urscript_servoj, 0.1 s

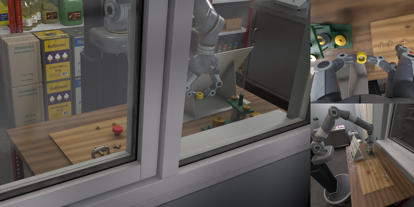R joints -12 41 -16 85 -9 67 80, 681 8 993, -1 -4 -100, -23 -97 4, 24, tips 0 -26 158, 30 100 174, 0 21 160, -30 100 173. Torso joints 801. Base. Camera 1800 -945 1641, -75 51 -43, 54 84 6
servoj([-0.2154, 0.7116, -0.2726, 1.4765, -0.1518, 1.1634, 1.3985])
rq_move(215)
set_thumb([0.000, -0.026, 0.158])
set_index([0.030, 0.100, 0.174])
set_middle([0.000, 0.021, 0.160])
set_ring([-0.030, 0.100, 0.173])
set_torso([0.801])
set_base([0.000, 0.000, 0.0000])

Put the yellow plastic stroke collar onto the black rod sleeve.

servoj([-0.2718, 0.7332, -0.2712, 1.3998, -0.1745, 1.2294, 1.4327])
rq_move(240)
set_thumb([0.000, -0.023, 0.157])
set_index([0.030, 0.100, 0.173])
set_middle([0.000, 0.016, 0.158])
set_ring([-0.030, 0.101, 0.173])
set_base([0.000, 0.000, 0.0002])
